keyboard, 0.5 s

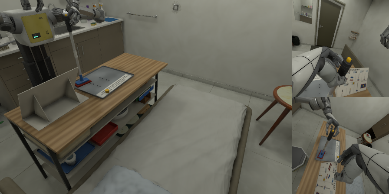R -667 166 1126, -21 97 -14, 80 25 54, 34, tips 14 26 134, 25 75 136, 6 76 135, -11 76 131. L -564 291 1352, -41 61 -68, -86 0 52, 40, tips 14 -23 134, 26 -79 136, 6 -80 135, -11 -45 63. Base. Camera 1630, 0 58 81, 100 0 0

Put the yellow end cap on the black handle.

L> d33 f15 w14 q4 z11 thumb 0 1 0 index 0 -1 0 middle 0 -1 0 ring 0 1 5
